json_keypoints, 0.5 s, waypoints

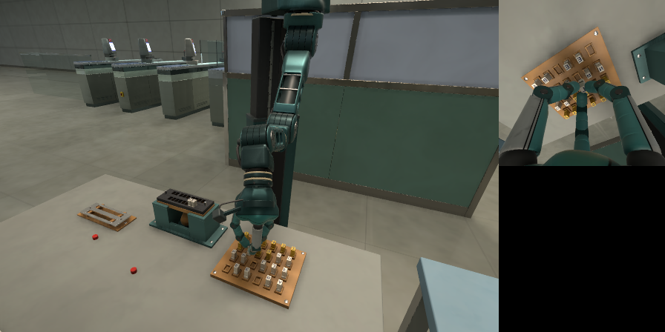R 531 -337 75, -5 -5 -100, -97 24 3, 9, tips 0 -13 152, 12 7 152, -10 6 153. Base. Camera 938 -493 486, -85 30 -43, 33 94 2
{"arm": {"points": [536.8, -331.2, 194.6, 545.2, -340.6, 74.3, 516.8, -333.5, 75.4], "thumb": [0.0, -13.2, 152.1], "index": [12.2, 7.1, 152.0], "middle": [-10.0, 5.8, 152.6]}, "base": [0.0, 0.0, 0.000]}

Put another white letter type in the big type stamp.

{"arm": {"points": [423.5, -412.0, 276.2, 431.1, -416.6, 156.1, 411.6, -411.8, 156.4], "thumb": [0.0, -11.6, 151.5], "index": [8.7, 4.3, 150.0], "middle": [-5.6, 3.1, 150.1]}, "base": [0.2, 0.0, 0.000]}
